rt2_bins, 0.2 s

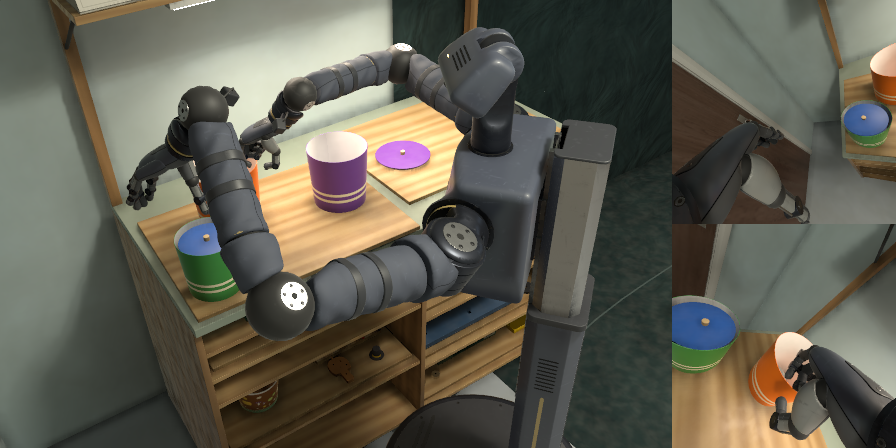R 596 -85 216, 5 1 -100, 99 16 5, 16, tips 17 25 107, 17 69 108, 6 43 74, -10 41 66, -21 39 59. L 519 321 405, 0 0 -100, -100 0 0, 96, tips 15 12 123, 21 -106 124, 4 -106 125, -13 -107 122, -28 -104 102. Base. Camera -138 1104 1056, 34 -73 -59, -92 -38 -6

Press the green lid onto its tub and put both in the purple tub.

0 117 91 134 129 128 111 212 128 128 128 128 128 128 128 128 128 128 128 128 128 128 128 128 128 128 128 128 128 0 128 128 128 128 128 128 128 128 128 128 128 128 128 128 128 128 128 128
